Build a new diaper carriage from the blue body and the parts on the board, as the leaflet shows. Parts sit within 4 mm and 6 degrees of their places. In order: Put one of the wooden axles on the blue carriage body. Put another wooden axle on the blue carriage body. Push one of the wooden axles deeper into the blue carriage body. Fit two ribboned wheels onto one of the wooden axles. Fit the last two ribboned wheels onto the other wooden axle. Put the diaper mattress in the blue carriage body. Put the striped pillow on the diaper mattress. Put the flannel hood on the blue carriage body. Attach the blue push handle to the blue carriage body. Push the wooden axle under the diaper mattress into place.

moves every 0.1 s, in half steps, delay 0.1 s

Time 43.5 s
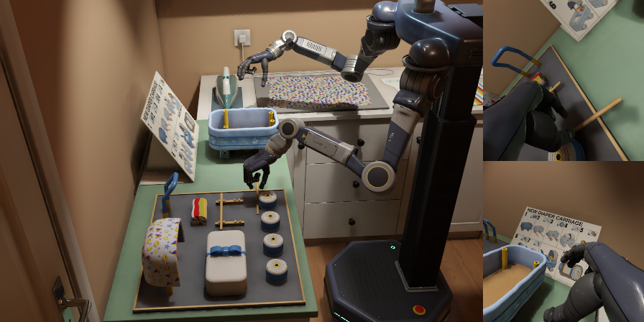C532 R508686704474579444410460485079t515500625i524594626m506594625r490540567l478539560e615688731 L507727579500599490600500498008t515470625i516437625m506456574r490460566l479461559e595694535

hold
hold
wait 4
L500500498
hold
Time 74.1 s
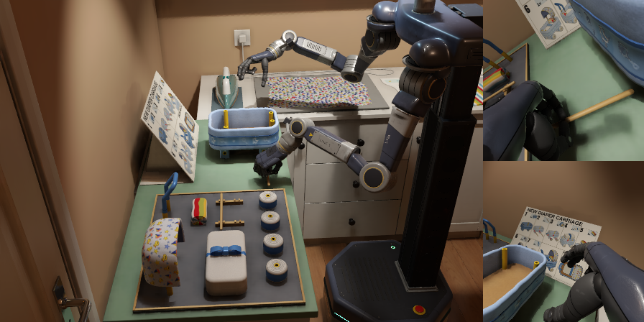C532 R508687704474579444410460485079t515500625i524594626m506594625r490540567l478539560e615688731 L517738610499599511599500511000t517464606i519447608m507456564r490458557l479459552e598703551

hold
hold
hold
L500498518502500500500e482492502
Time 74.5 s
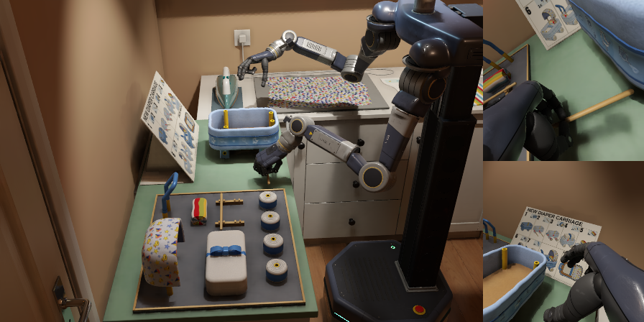C532 R508687704474579444410460485079t515500625i524594626m506594625r490540567l478539560e615688731 L517737610499599511599500511000t517464606i519447608m507456564r490458557l479459552e598703551

L499498538504500500500e472490509
L499500536504500500500
L499500526
L502498518
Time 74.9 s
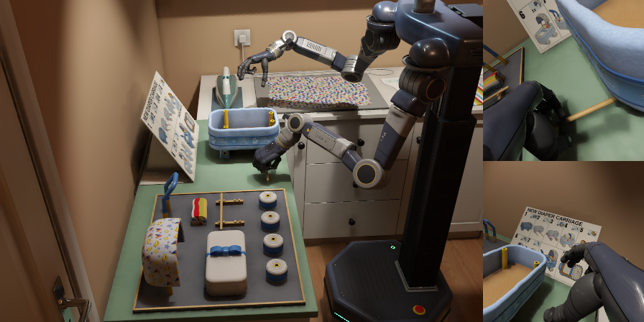C532 R508687704474579444410460485079t515500625i524594626m506594625r490540567l478539560e615689731 L517738617499599513599499511000t517464606i519447608m507456564r490458557l479459552e594702553

L502498514
L502498514
L502498512
L502500508
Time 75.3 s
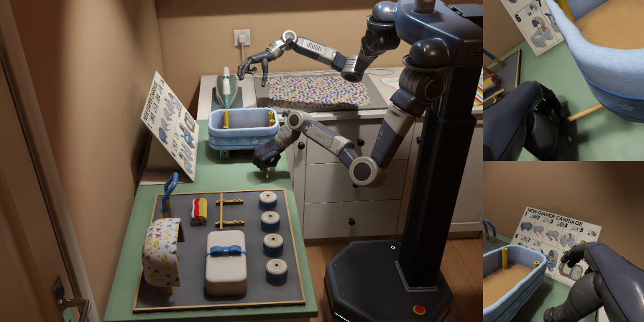C532 R508686704474579444410460485079t515500625i524594626m506594625r490540567l478539560e615689731 L517737620499599513599499511000t517464606i519447608m507456564r490458557l479459552e592701555

hold
L502498498
hold
L502498500
L502498514
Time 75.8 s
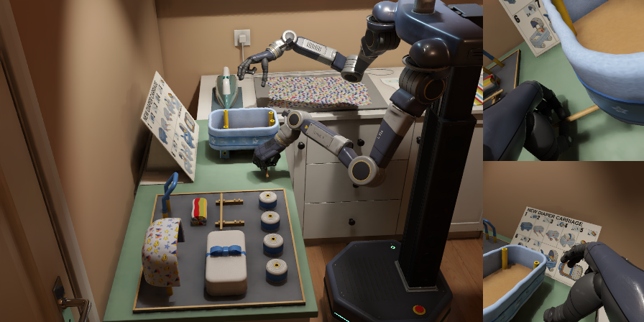C532 R508687704474579444410460485079t515500625i524594626m506594625r490540567l478539560e615689731 L517737621499599513599499511000t517464606i519447608m507456564r490458557l479459552e591701555

L501498530
L501500534
L501500528t501498499i500503498
L502498514t500499500i500501500
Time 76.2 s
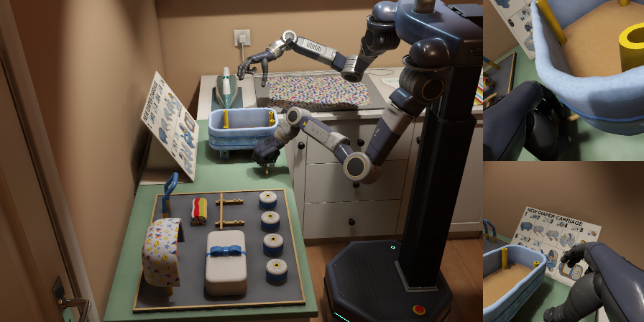C532 R508687704474579444410460485079t515500625i524594626m506594625r490540567l478539560e615689731 L516738628499599513599499511000t517464606i519447608m507456564r490458557l479459552e588700558

Lt500501500i500499500
Lt500502500i500498500
Lt500504500i500496500
Lt500507502i499491500m500500502r500501502l500500501
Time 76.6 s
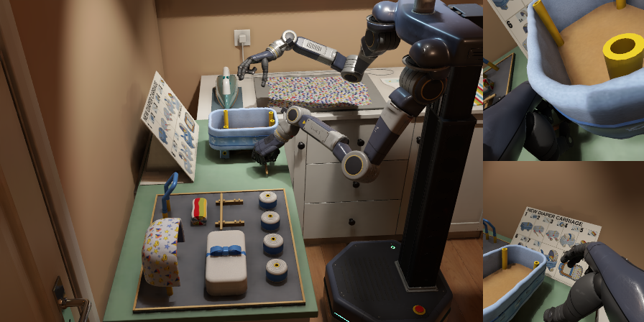C532 R508686704474579444410460485079t515500625i524594626m506594625r490540567l478539560e615689731 L516737629499599513599499511000t517466606i519445608m507456564r490458557l479459552e587699559

Lt499513501i498484500m500501506r500502503l500501504
Lt499510500m500501507r500503504l500501503
Lt500506499m500500506r500502504l501502503
Lt500501499m500499504l501501503
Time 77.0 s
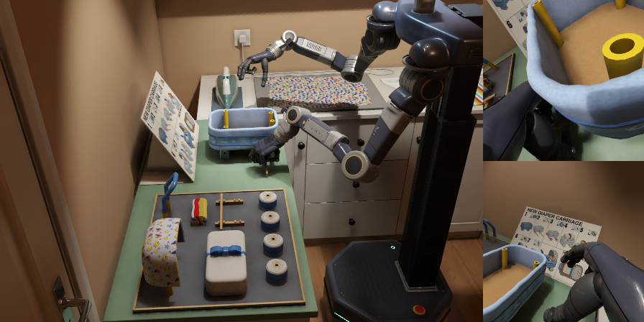C532 R508687704474579444410460485079t515500625i524594626m506594625r490540567l478539560e615689731 L516737629499599513599499511019t516478607i517430608m507457571r490460561l478460555e587699559

L502498496502500500500r500500502
L502498482508502500500r500500502
L505498464516502502500m500500501r500500502l500500502e539516467
L505496448524504503500
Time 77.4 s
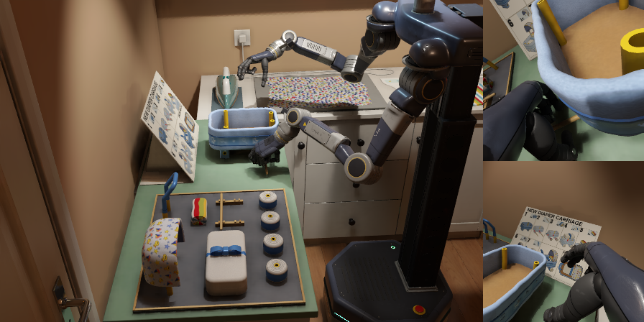C532 R508687704474579444410460485079t515500625i524594626m506594625r490540567l478539560e615689731 L516737626499599517599499510021t517478606i517429608m507456573r490461564l479461558e589700558

L505496440530506503500r500499501
L506496436532506503500r500499501
L505496438530506503500
L513500442526506503500
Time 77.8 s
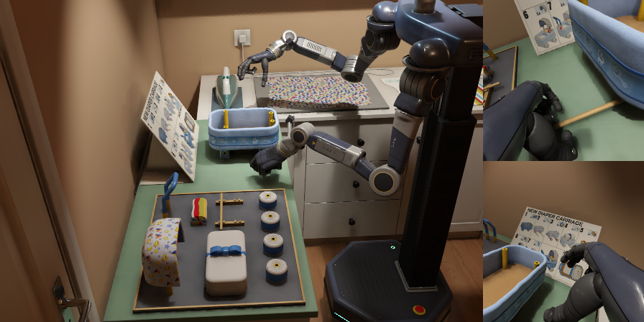C532 R508686704474579444410460485079t515500625i524594626m506594625r490540567l478539560e615689731 L517737616498593536600499507020t517478606i517429608m507456574r490460565l479461559e605706551

L523504447520506500500
L529506463512504500500e556512515
L530508481e543510523
L520504492500500500500e524506517
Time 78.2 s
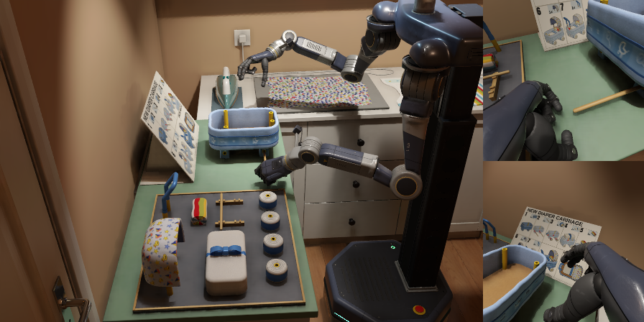C532 R508686704474579444410460485079t515500625i524594626m506594625r490540567l478539560e615688731 L522737605499586550600500503020t517478606i517429608m507456574r490460566l479461559e620710553

hold
hold
hold
hold
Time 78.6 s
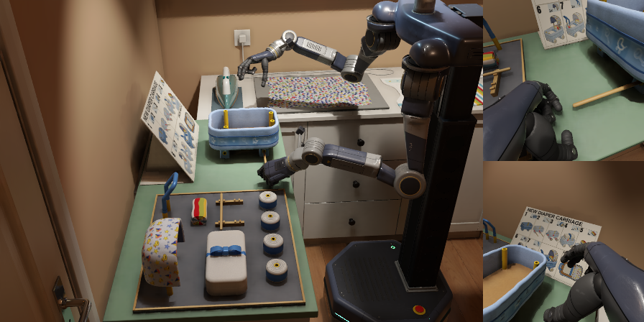C532 R508687704474579444410460485079t515500625i524594626m506594625r490540567l478539560e615689731 L524737605499587550600500503020t517478606i517429608m507456574r490460566l479461559e624711555

L502500498
hold
L502502498
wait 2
L502498498
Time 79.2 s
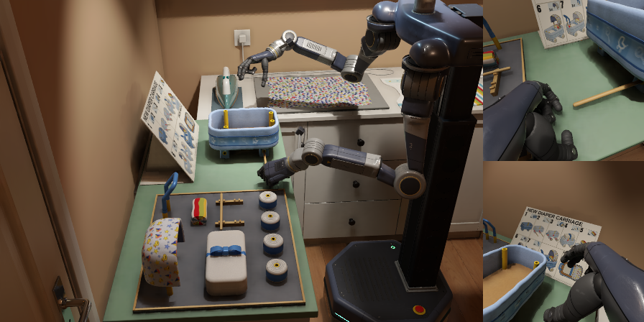C532 R508687704474579444410460485079t515500625i524594626m506594625r490540567l478539560e615689731 L524738605499587550600500503020t517478606i517429608m507456574r490460566l479461559e624711555

hold
L502500510
L503506532
L503506548
L501498552
L501494556
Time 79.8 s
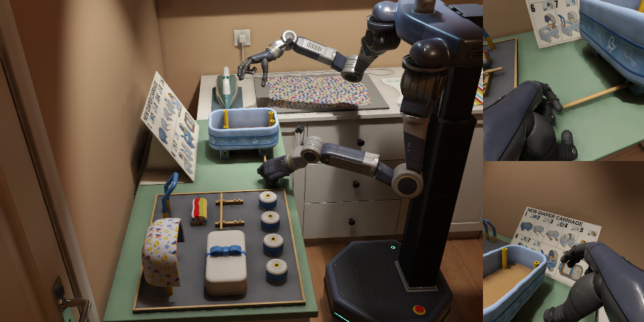C532 R508687704474579444410460485079t515500625i524594626m506594625r490540567l478539560e615689731 L524739611499587550600500503020t517478606i517429608m507456574r490460566l479461559e622710556

L501494560
L501496564
L501496564
L501496556
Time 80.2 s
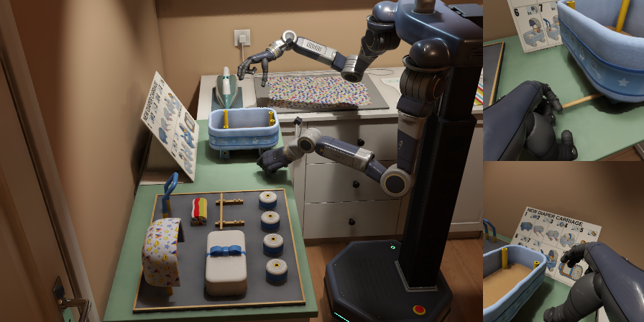C532 R508687704474579444410460485079t515500625i524594626m506594625r490540567l478539560e615689731 L523738625499587550600500503020t517478606i517429608m507456574r490460566l479461559e614709555

L501498540e468492501
L501500522e480494500
Le492498500
L502498500
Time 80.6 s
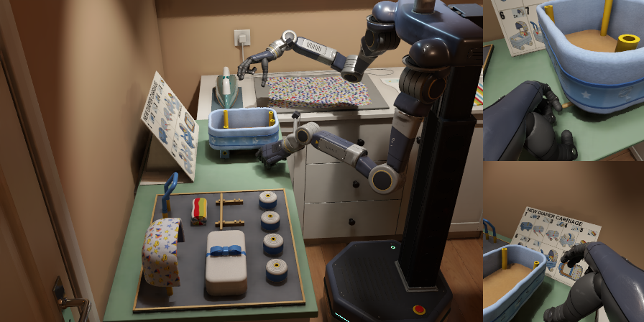C532 R508687704474579444410460485079t515500625i524594626m506594625r490540567l478539560e615688731 L523738634499587550600500503020t517478606i517429608m507456574r490460566l479461559e607708556

hold
hold
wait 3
L503490470
L499482442t500496500i500505500
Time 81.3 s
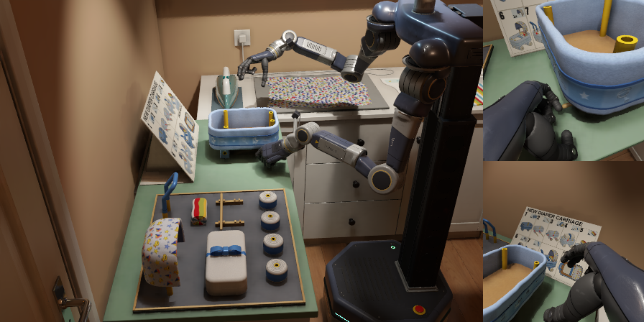C532 R508687704474579444410460485079t515500625i524594626m506594625r490540567l478539560e615689731 L523738635499587550600500503020t517478606i517429608m507456574r490460566l479461559e607708556

L484476426496498500500t500495500
L468474419490498500500i501505500e481486466
L454472419488498500500t501497500i501504500e459476457
L448474421486498498500
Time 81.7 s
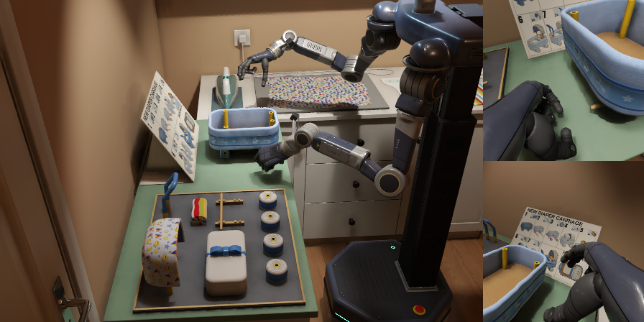C532 R508686704474579444410460485079t515500625i524594626m506594625r490540567l478539560e615689731 L519733620498588547600500504014t517474606i517434608m507456574r490460566l479461559e609707551

L446474423484496498500t501498500i500502500
L446472425484496500500t500498500
L446472425486498500500t500500499i500503499m500500499
L446472423486498500500t500499500i500500499m499500500
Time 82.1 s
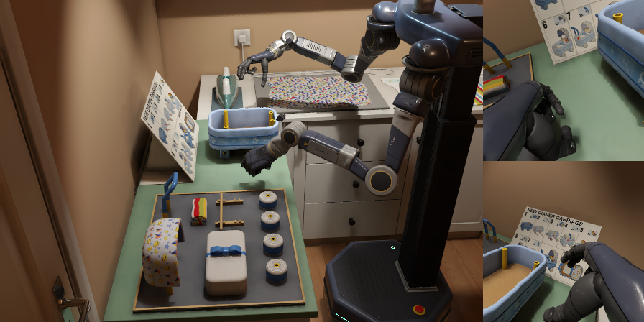C532 R508687704474579444410460485079t515500625i524594626m506594625r490540567l478539560e615689731 L507728602498593537600499506010t518471606i518436608m507456574r490460566l479461559e599701543

L444472423486496500500i500499500e457458469
L446474425486496500500m500500501e457454471
L446478423486496500500
L448484421486496500500
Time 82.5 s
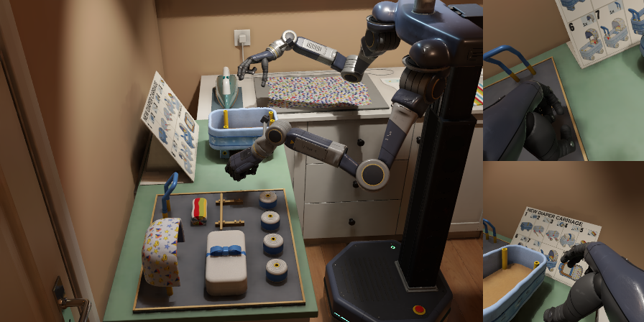C532 R508686704474579444410460485079t515500625i524594626m506594625r490540567l478539560e615689731 L494722585499596526600499509009t518470606i518436608m506456574r490460566l479461559e589692537

L452500419488498500500
L458516417492498502500
L468534421
L476546427
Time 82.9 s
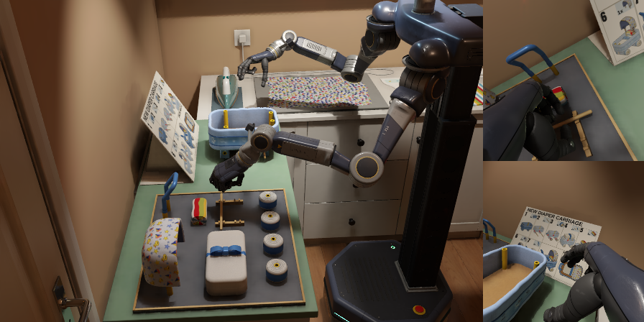C532 R508687704474579444410460485079t515500625i524594626m506594625r490540567l478539560e615689731 L483722567499598518599499510009t518470606i518436608m506456574r490460566l479461559e583685534

L485540444e496494496
L491526462e496492496
L496512480
hold
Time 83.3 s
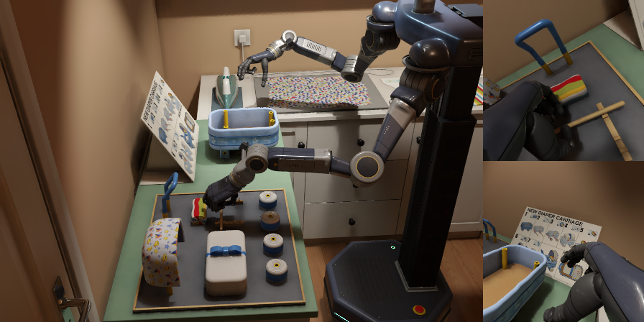C532 R508686704474579444410460485079t515500625i524594626m506594625r490540567l478539560e615689731 L479731554498598518599500511009t518470606i518436608m506456574r490460566l479461559e583684533

hold
hold
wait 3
L502498502
hold
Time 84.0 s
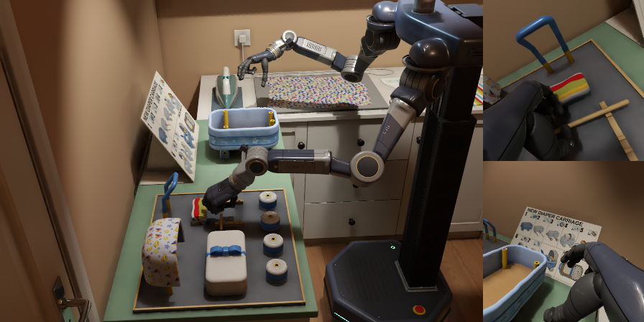C532 R508687704474579444410460485079t515500625i524594626m506594625r490540567l478539560e615688731 L478731553498598518599500511009t518470606i518436608m506456574r490460566l479461559e583684533

hold
hold
L502514498
L502528498498500500500
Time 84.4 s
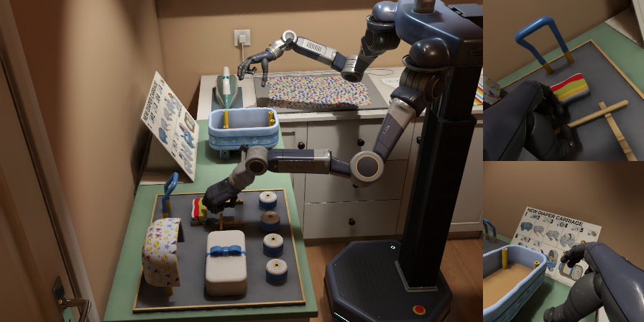C532 R508686704474579444410460485079t515500625i524594626m506594625r490540567l478539560e615688731 L478731554498598518599500511009t518470606i518436608m506456574r490460566l479461559e583684533

L502530500
L502522500
L504510500
L504502500
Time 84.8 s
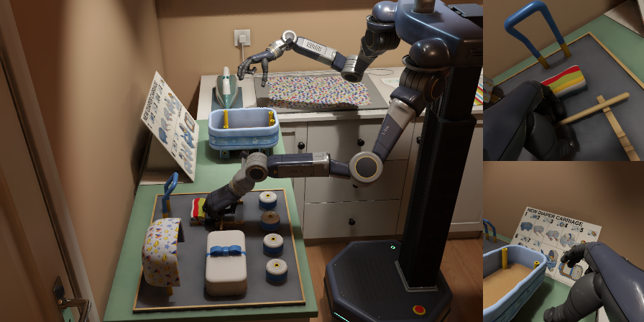C532 R508687704474579444410460485079t515500625i524594626m506594625r490540567l478539560e615688731 L478737554498599517599500511009t518470606i518436608m506456574r490460566l479461559e583685535

hold
hold
Lt500495500i500505500
L502500500502500498500
Li501505500
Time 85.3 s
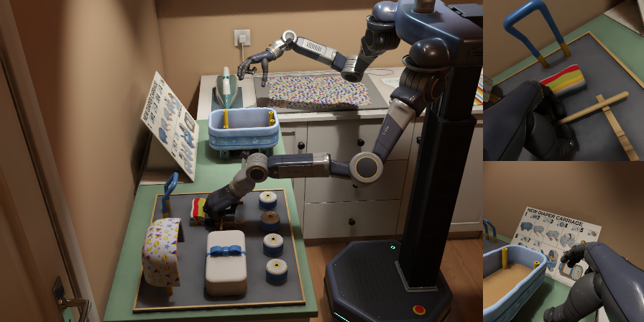C532 R508687704474579444410460485079t515500625i524594626m506594625r490540567l478539560e615688731 L479738554498599517599500511006t518468606i518438608m506456574r490460566l479461559e583685535

Li501505500
Lt500499500i501505500
Lt500504500i500505500
Li500505500
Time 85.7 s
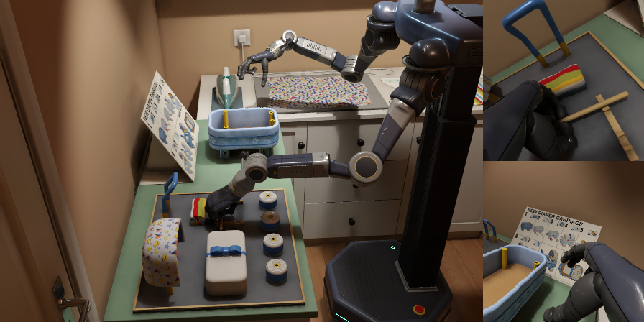C532 R508686704474579444410460485079t515500625i524594626m506594625r490540567l478539560e615688731 L479738554499598518599499511000t518465607i519444608m506456574r490460566l479461559e583685535

L502498500t500500499i500501499
L502492500t500495498i500503497m500500497r500500498l500499498
L502484500t500494498r500500497l501500497
L502476498i500502499m500500497l501500497
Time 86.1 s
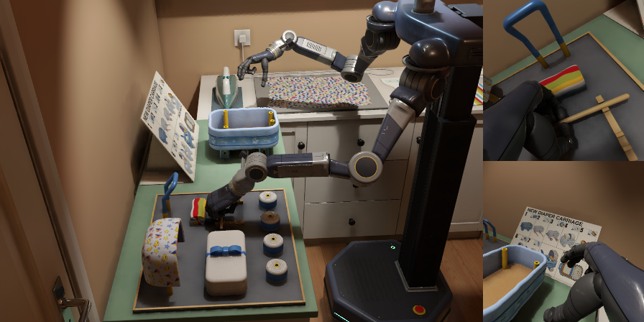C532 R508687704474579444410460485079t515500625i524594626m506594625r490540567l478539560e615688731 L479737554499598518599499511000t518466606i519447607m507456573r490460565l479461558e583685535

L502472504i500503499m500500497r500500497l501500497
L501470530m500500497r500500497
L503472558m500500497l500500498
L506484584t501496499m500500497r500500497l500499498e486500518
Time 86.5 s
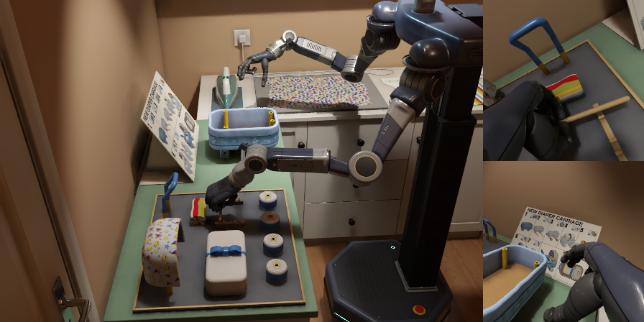C532 R508686704474579444410460485079t515500625i524594626m506594625r490540567l478539560e615688731 L479732556499598518599499511000t517465606i519447607m507456570r490460561l479461555e582684534

L508498598e481502526
L506502602m500500497r499499498e477504535
L506502600500498500500l500499499e477502539
L508504598e475500541
